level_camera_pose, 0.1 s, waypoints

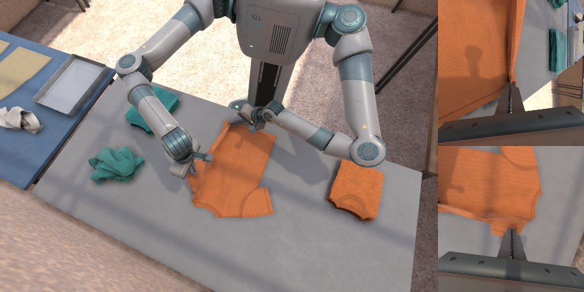R -152 836 266, 0 100 -1, -39 -1 -92, 3. L 6 954 544, -61 74 26, -68 -67 30, 4. Base. Camera 979, -5 91 40, 100 6 0
R462709317500600499461499408003 L502739386439574526432433530004 B500500500

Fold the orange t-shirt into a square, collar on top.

R461710317500600499461499408000 L501739386438574526432433529000
